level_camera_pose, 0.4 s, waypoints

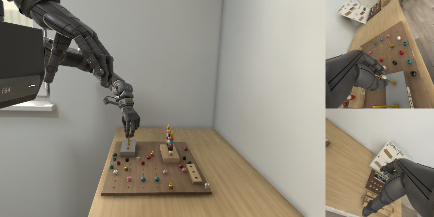R -137 38 416, 0 100 0, 100 0 -9, 81, tips 13 -10 103, 18 89 104, 3 90 105, -11 90 102, -24 88 86. L -133 316 1011, 0 100 -1, -50 0 86, 9, tips 13 -27 105, 20 -47 106, 5 -51 105, -8 -34 51, -18 -34 46. Base. Camera 416, 1 20 98, 100 -3 0
R466510354500600500600500491081t500500500i500500500m500500500r500500500l500500500 L467579503500600499450500586009t500500500i500500500m500500500r500500500l500500500 B500500500

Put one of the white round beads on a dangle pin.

L467587503500600500450500586006
